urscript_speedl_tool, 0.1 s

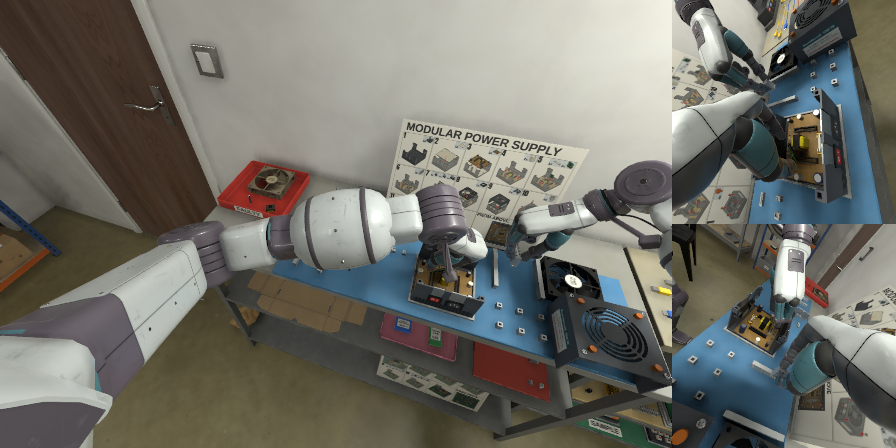R 439 564 408, -1 100 0, -95 -1 32, 0, tips 22 45 153, 24 75 155, 9 56 79. L 263 590 395, -13 97 22, -97 -8 -22, 25, tips 21 -27 153, 22 -91 155, 9 -54 90. Base. Head 14 48. Camera 1517, 0 75 67, 100 0 0

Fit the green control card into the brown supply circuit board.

speedl(in_tool([0.000, 0.000, 0.000, 0.00, 0.00, 0.00]), a=5) # right
rq_move(255) # right
set_thumb([0.000, 0.000, 0.000]) # right
set_index([0.000, 0.000, 0.000]) # right
set_middle([0.000, 0.000, 0.000]) # right
speedl(in_tool([0.000, 0.000, 0.000, 0.00, 0.00, 0.00]), a=5) # left
rq_move(199) # left
set_thumb([0.000, 0.000, 0.000]) # left
set_index([0.000, 0.000, 0.000]) # left
set_middle([0.000, 0.005, 0.010]) # left
set_base([0.000, 0.000, 0.00])
set_head([0.00, 0.00])
